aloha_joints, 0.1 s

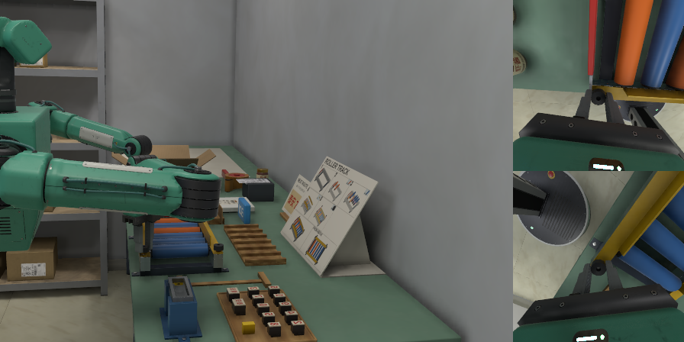R joints 84 7 -93 113 -97 88 -27, 383 85 85, 0 0 -100, 72 70 0, 27. L joints 45 94 -56 128 -95 79 29, 384 457 85, 1 0 -100, -11 -99 0, 25. Torso joints 605. Base. Camera 310 -1538 600, 22 96 -19, 98 -22 3
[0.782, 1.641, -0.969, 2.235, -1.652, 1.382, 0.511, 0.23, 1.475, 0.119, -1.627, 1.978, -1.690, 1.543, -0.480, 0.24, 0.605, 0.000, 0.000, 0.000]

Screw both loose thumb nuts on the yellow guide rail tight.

[0.769, 1.638, -0.955, 2.235, -1.651, 1.391, 0.017, 0.00, 1.453, 0.118, -1.610, 1.976, -1.704, 1.566, 0.015, 0.00, 0.605, 0.000, 0.000, 0.000]
